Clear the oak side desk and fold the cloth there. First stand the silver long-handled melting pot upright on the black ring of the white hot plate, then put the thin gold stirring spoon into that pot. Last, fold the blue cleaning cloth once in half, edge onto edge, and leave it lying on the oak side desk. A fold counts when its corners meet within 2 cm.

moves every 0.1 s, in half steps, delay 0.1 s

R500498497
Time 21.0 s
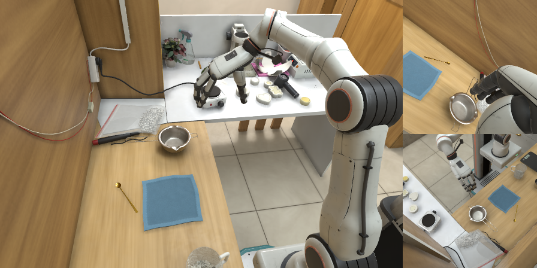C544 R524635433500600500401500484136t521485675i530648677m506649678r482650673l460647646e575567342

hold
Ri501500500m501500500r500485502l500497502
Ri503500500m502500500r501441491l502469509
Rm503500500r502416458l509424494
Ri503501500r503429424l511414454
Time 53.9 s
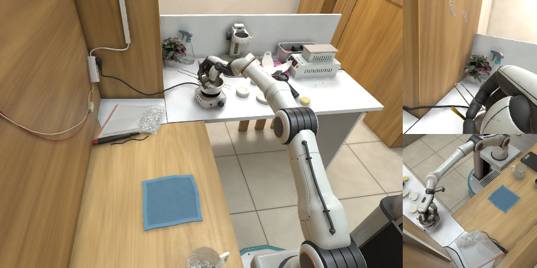C544 R506669518447584511475472593000t524554654i527576657m509564589r485561580l469559572e569616380

R500494497t500491500i498510499m500499508r500496504l501498505
R499486498t500489501i498512500m500499508r500497509l500498504
R499472498t500493500m500499505r500500507l501498508
R498450494t500497500i499505500m500497506r500500504l501499505
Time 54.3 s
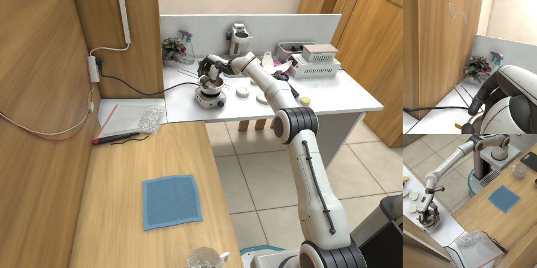C544 R506667518447584511475472593010t524544655i525588657m509563596r486557586l469557576e569616380

R497432482m500500508r500500503l501500504
R491434457499500496500m500500507r500500503l501500502
R485444434500502493500m500500503r500500503l500500502
R480462416499502491500i500499500m499500502r500500503l500500502
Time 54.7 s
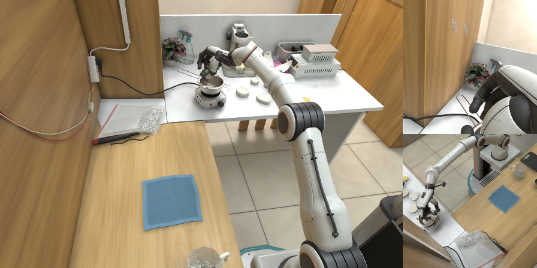C544 R505654513448585511475473593013t524543654i524591657m509562604r486558590l470556582e569608376

R478486400497502490500l500500502
R478506393498502487500r500499502
R471512380498502487500l501499501
R471510376498502487500
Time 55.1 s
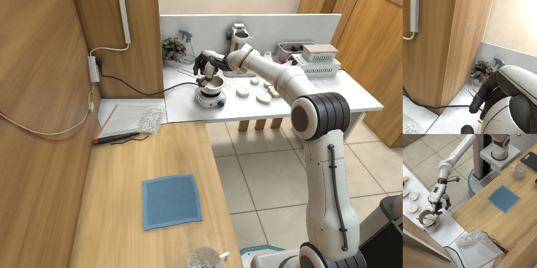C544 R500652491455588513476474594012t524543654i524591657m508561605r486557593l469556584e568588358

R470512372497502485500
R472512370495502486500
R473512377495502486500
R474512384495500486500
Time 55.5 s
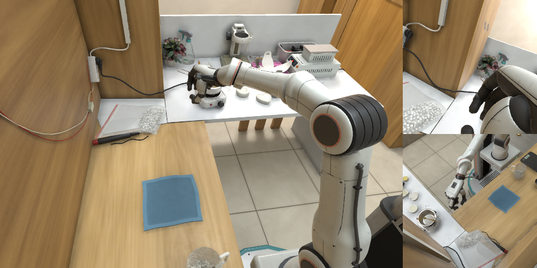C544 R494654464463592513477477595012t524543654i524591657m508561605r486557594l470555585e569575336

R474512388495500486500
R476512397496502488500
R477510399496502488500
R476510394496502488500
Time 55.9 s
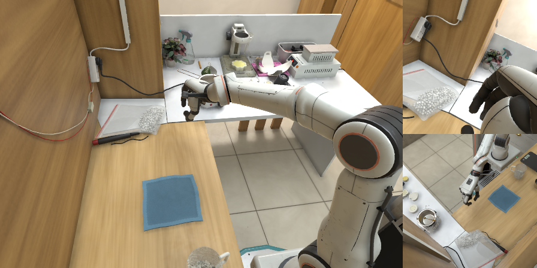C544 R489657440471595513477480595012t524543654i524591657m508561605r486557594l470555585e572570320

R475512393496502488500
R472516385496502488500
R471518376495502486500
R470522372495502486500
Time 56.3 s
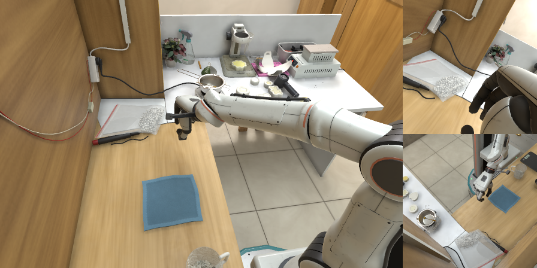C544 R484659417479597512478483596012t524543654i524591657m508561605r486557594l470555585e576568309

R471526373496502488500
R472532375496502488500
R472536375496502488500
R472540378496502488500
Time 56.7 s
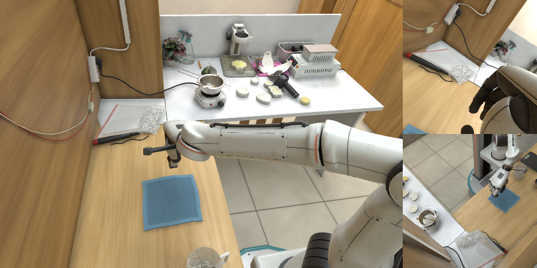C544 R478665389487598512479485597012t524543654i524591657m508561605r486557594l470555585e581568303

R471544380495502489500
R475552385495502489500
R476560387494502492500
R476570394495500493500
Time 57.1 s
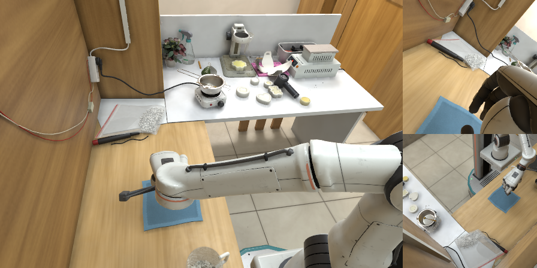C544 R473675364495599512480487597012t524543654i524591657m508561605r486557594l470555585e578568304

R480574406495500493500
R485572424
R488560445
R492544464
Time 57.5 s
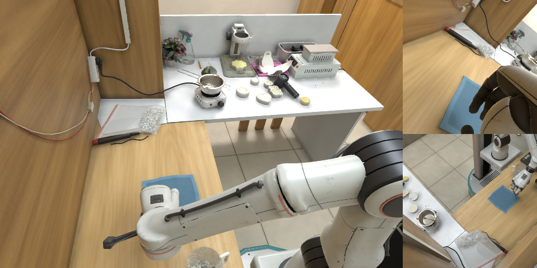C544 R469690345498599511481489597012t524543654i524591657m508561605r486557594l470555585e567569303

R497528478
R500512493
hold
hold
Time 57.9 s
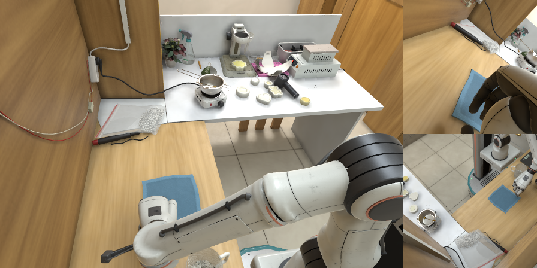C544 R468695341498599510480490598012t524543654i524591657m508561605r486557594l470555585e561570302

R502498499500500500500
hold
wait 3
R501500502
R502500503
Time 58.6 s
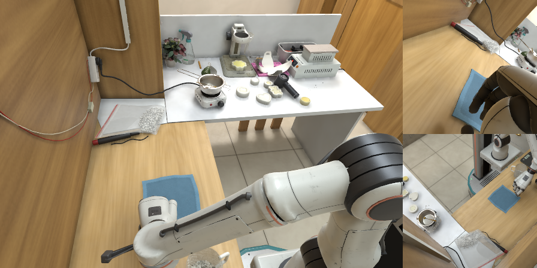C544 R468695341498599510480490598012t524543654i524591657m508561605r486557594l470555585e562570302

hold
R501500502
hold
hold
R497504502
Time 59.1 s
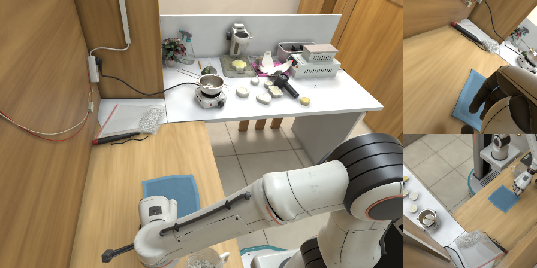C544 R468696341498599510480490598012t524543654i524591657m508561605r486557594l470555585e562570303

R493512505
R489524508
R484532509
R487528506
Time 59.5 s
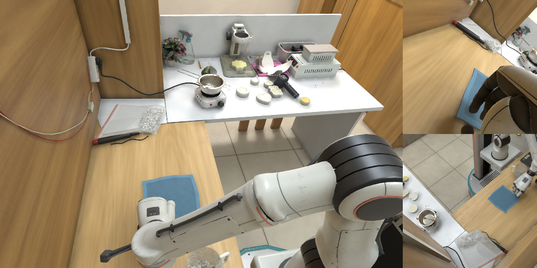C544 R466700343498599510480490598012t524543654i524591657m508561605r486557594l470555585e558571303

R495520503
R501512502
R501508502
R500504500
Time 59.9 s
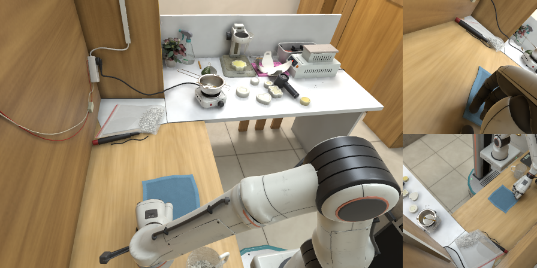C544 R464704343498599510480490598012t524543654i525591657m508561605r486557594l470555585e553573303

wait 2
R501502502t501504501i501495500
R501502504
R500502507i500495500
R500502507t500503500i500495500
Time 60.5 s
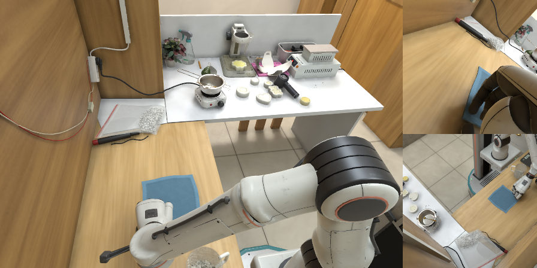C544 R464704344498599510480490598007t525546655i525587657m508561605r486557594l470555585e553573303

R502502506i500495500
R500502507t500502500i501495500
R500502507t500503500i501495500
R499502506t500503500i501496500
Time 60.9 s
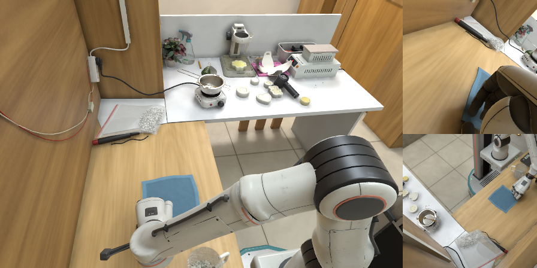C544 R464704345498599510480490598001t525549654i526581656m508561605r486557594l470555585e553573304

R499502506t500504500i500496501
R500502507t500504500i500496501
Rt500504500i500496501
Rt500505500i500496501
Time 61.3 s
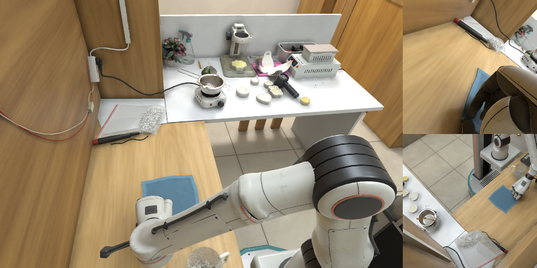C544 R464704347498599510480490598000t524552655i527576656m508561605r486557594l470555585e552573304

Rt500505500i500496500
Rt501506499i500501500
Rt501505499
Rt501505499
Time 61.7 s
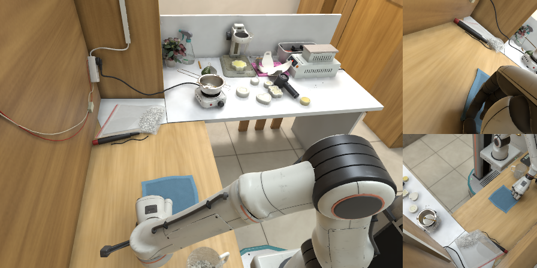C544 R464704347498599510481490598000t524557655i527575656m508561605r486557594l470555585e553573304

hold
Rt500505500
Rt501503498i500497499m500500499
Rt502510494i501490495m500500496r500501497l500501497
Rt503516490i503484491m501499495r500500496l501501496
Rt503518490i503483491m500500495r500500496
Rm500500495r500500496l501501496
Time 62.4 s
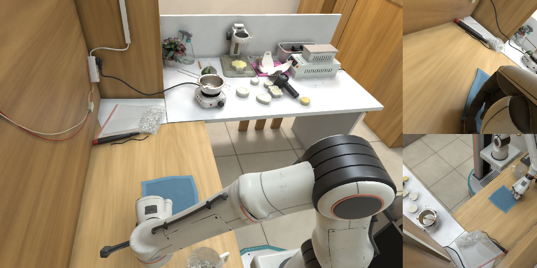C544 R464704347498599510480490598000t523559655i526576656m509562602r486557591l470556582e552573304

Rm500500495r500500496
Rt503518489i503483490m500500496r500501496l501501497
Rm500500496r500501496l500501497
R501496502499500498500m500500496r500501496l500501497
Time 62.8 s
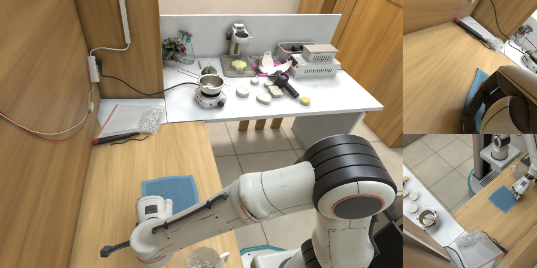C544 R464704347498599510481490598000t524559655i527576656m509562596r486557586l470557578e553573304

R501488504496500498500m500500496r500501496l500501497
R498472511490500497500m500501496r500501496l500501497
R496454522485500496500r499501497
R492442540479500495500m500502498r499502498l500501498
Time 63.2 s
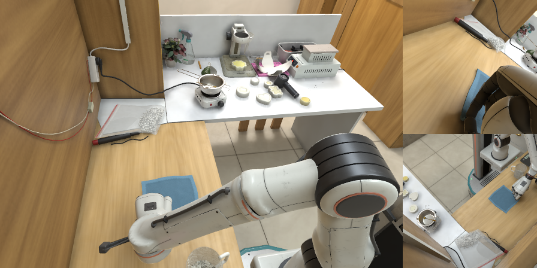C544 R464701348499600507480493598000t523559655i526576656m509562591r486558582l470559574e554572305

R489444554477500495500
R486452566478500496500r500502499
R483464576479500495500
R484478578480500497500
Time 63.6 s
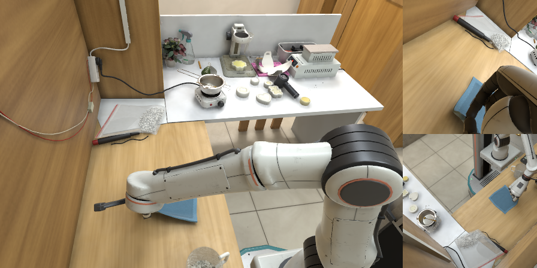C544 R461689358502599490481510598000t523559655i526575656m509564589r486560580l469560572e558571309

R485490575483500497500
R489496560487500499500
R493500539492500499500
R497500520497500500500
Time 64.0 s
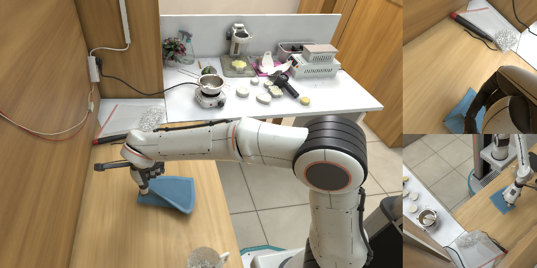C544 R458687373505597476481524595000t523559656i526575656m509564589r486561579l469560572e552574317

hold
hold
hold
R502498499
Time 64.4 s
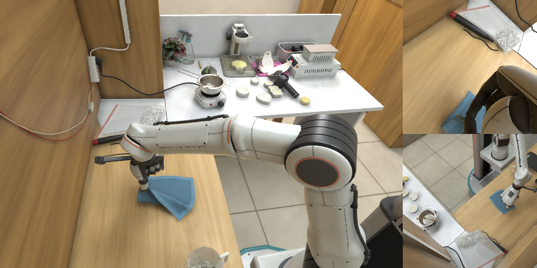C544 R457687376506597475481526595000t523559656i526575656m509564589r486561579l469560572e550575318

hold
R502498499
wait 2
R500500510497500500500
R499502523494500499500
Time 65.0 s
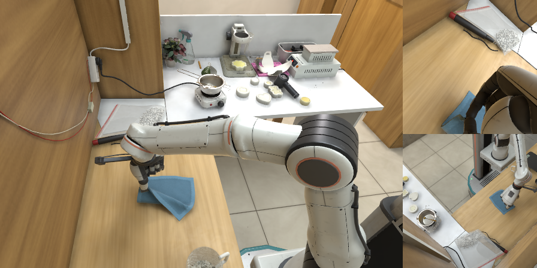C544 R457687376506597475481526595000t523559656i526575656m509564589r486561579l469560572e550575318

R496506542492500499500
R492510557487500499500
R490524561484500499500
R490536559482500498500
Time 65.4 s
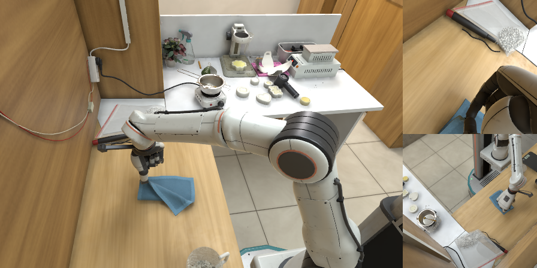C544 R456689386507594467482534592000t524558656i526575656m509564589r486561579l469560572e546578324

R493540542483500497500
R497540527486500498500t504519488
R499530513490500500500
R500520507493502500500
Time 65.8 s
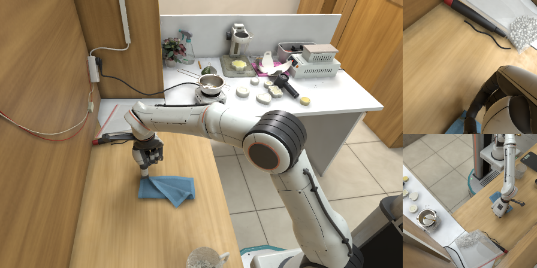C544 R455698393510589455482546587000t524558656i526575656m509564589r486561579l469560572e537587335

R501508502
R502502499
hold
R502498499
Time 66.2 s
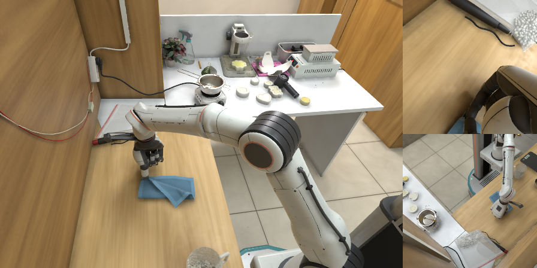C544 R454700394509588453483547586000t524558656i526575656m509564589r486561579l469560572e536589337

hold
Rt503517489i503485491l500500501
R502496499t502507493i501495495m500500503r500500504l501498503
R502494499t501492498i499508499m500498511r500498506l502496508
R502494499t500485499i497515500m500496512r500497511l501496511
R502492499t501483502i498516502m500499506r500498506
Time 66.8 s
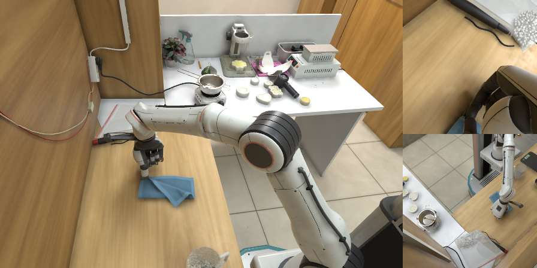C544 R454700394509588454483547587000t524558653i527576654m509563593r486560583l470557576e536589337

R502484499t500490501i499509501m500500503l500500505
R506470498503500500500m500500503r500500503
R515454490511502502500m500501506
R525450477518504502500t500501500i500499500
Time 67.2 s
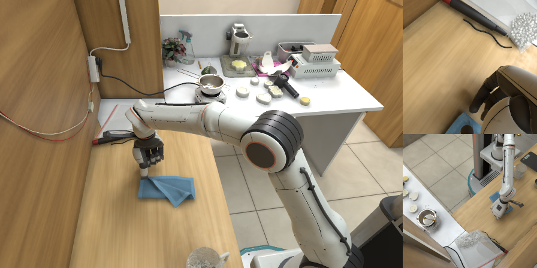C544 R455696394509589454483547587013t524542655i525591656m509561601r486558590l469555584e537588336

R538456463527508503500r500499502
R547470452530510504500
R549482445532508504500
R553492443534510503500
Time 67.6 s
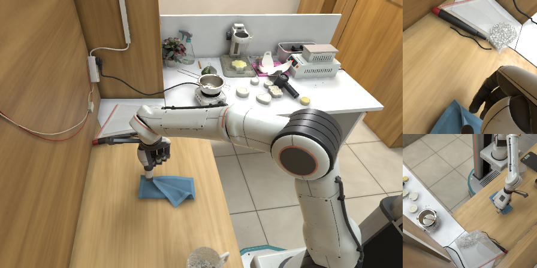C544 R462688388504595471487530595012t524543655i525591656m509562606r486557593l470556584e549577324

R558502437533512501500
R563512433529512499500
R563524433524512500500
R561532437522512499500
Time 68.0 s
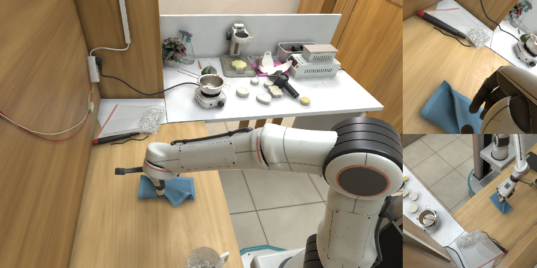C544 R474688376500600495495505600012t524543655i525590656m509562606r486557594l470556584e563570311

R554532444518510497500
R542526455512508496500
R528518470506506498500
R517512483503504498500
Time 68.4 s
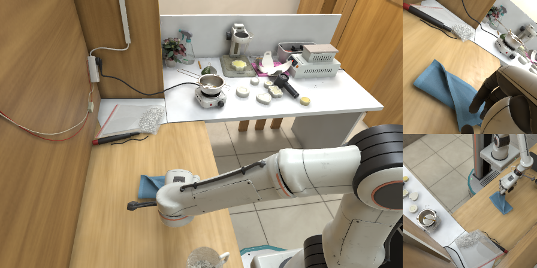C544 R485694364500600509502491600012t524543655i525590656m509562606r486557594l470556584e568569306

hold
hold
hold
hold
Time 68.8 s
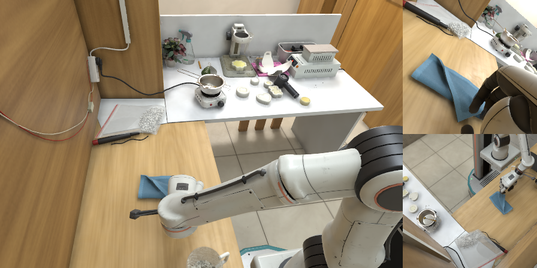C544 R487695362501599511504489599012t524543655i525590656m509562606r486557594l470556584e568569305

hold
hold
R500500500
R500502500
hold
